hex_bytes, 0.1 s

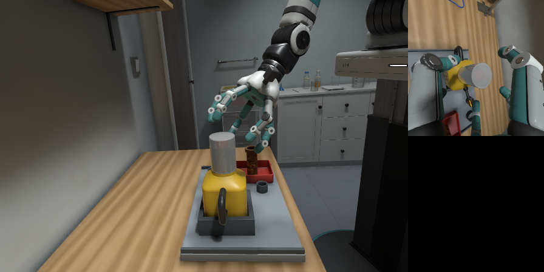R 55 162 535, -61 73 -31, -47 -2 88, 104, tips 0 -59 146, 72 -23 147, 36 49 146, -35 49 147, -72 -23 147. Camera 415, -3 30 95, 100 9 0

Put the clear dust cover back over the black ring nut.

89A80372680080080057C8008008007FF80C80080080080080080080080180C800
